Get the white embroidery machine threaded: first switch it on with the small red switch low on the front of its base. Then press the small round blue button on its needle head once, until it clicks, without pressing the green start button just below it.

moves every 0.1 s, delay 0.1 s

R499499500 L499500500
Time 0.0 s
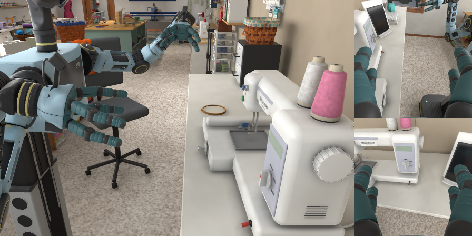C525 R478551369595527515514504401112t519434631i519566631m481566631r481434631e399607367 L508539509489528405401490509111t519566631i519434631m481434631r481566631e458572579

Rt500507503i500497502m500497502r500503502
Rt500532509i500484506m500484506r500516506
Rt500560506i500465509m500465509r500535509 L498499500
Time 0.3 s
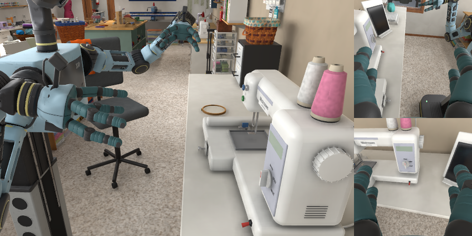C525 R478551369595527515515504401110t519438633i519565632m481565632r481435632e399607367 L508539509489528405401490509111t519566631i519434631m481434631r481566631e458572579

R498500501t500579492i500456508m500456508r500544508
Rt500573477i500459503m500459503r500541503 L498499501
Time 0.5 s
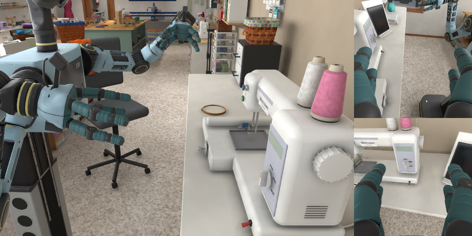C525 R478551369595527515514504401053t519476640i519546638m481546638r481454638e399607367 L508539509489528405401490509111t519566631i519434631m481434631r481566631e458572579

Rt500544480i500473500m500473500r500527500
Rt500521487i500494500m500491499r500509499
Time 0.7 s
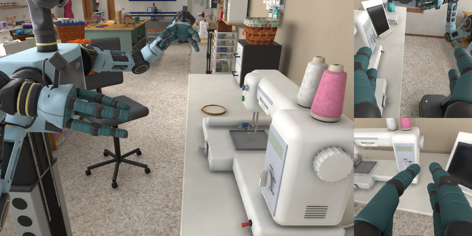C525 R478551369595527515514504401000t519514631i519527641m481526641r481474641e399607367 L508539509489528405401490509111t519566631i519434631m481434631r481566631e458572579

Rt499515489i500489499m500498499r500502499
Rt495505495i500479494m500498495r500502495
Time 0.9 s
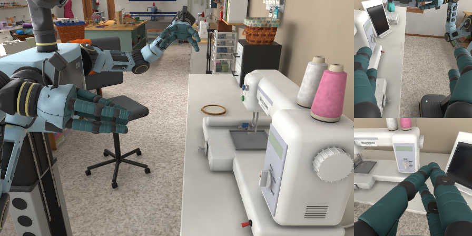C525 R478551369595527515514504401000t519520629i519531641m481515640r481485640e399607367 L508539509489528405401490509111t519566631i519434631m481434631r481566631e458572579

Rt488491501i500477482m500497483r500503483
Rt487484502i500483471m500495470r500505470
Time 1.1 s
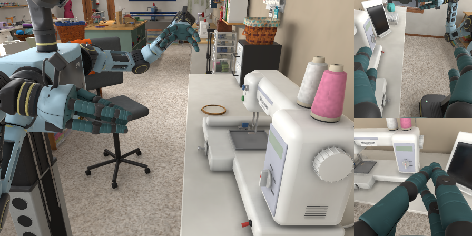C525 R478551369595527515514504401000t518520628i519531641m481515639r481485639e399607367 L508539509489528405401490509111t519566631i519434631m481434631r481566631e458572579

Rt487482502i500488471m500500470r500500470
Ri500494476m500502479r500498479
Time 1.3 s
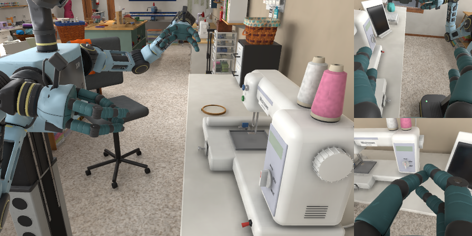C525 R478551369595527515514504401000t508513629i519520631m481510627r481490627e399607367 L508539509489528405401490509111t519566631i519434631m481434631r481566631e458572579

R499499500t496492501
Rt499498500i500501494m500502496r500498496
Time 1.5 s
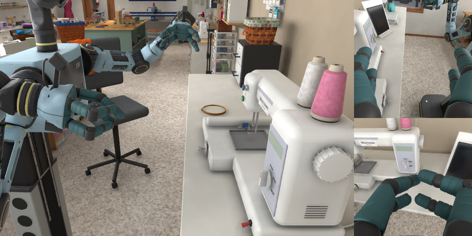C525 R478551369595527515514504401000t503502631i519514613m481511610r481489610e399607367 L508539509489528405401490509111t519566631i519434631m481434631r481566631e458572579

Rt499500500i500500497
R500500500t499501500
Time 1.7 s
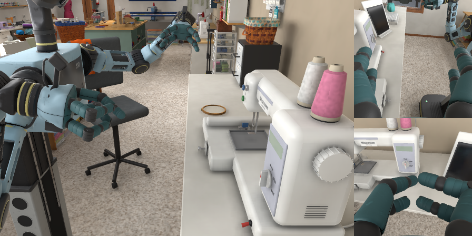C525 R478551369595527515514504401000t502500631i519514608m481512606r481488606e399607367 L508539509489528405401490509111t519566631i519434631m481434631r481566631e458572579

R504501501499499500500t499501500
R511504502497497501500t499500500i500499499e507499499
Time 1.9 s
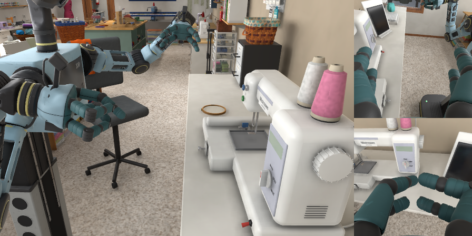C525 R478551369595527515514504401000t502500632i519514607m481513606r481487606e399607367 L508539509489528405401490509111t519566631i519434631m481434631r481566631e458572579

R521508505495495502500t499500501i500499499e512499498
R532513508493492503500e518498497
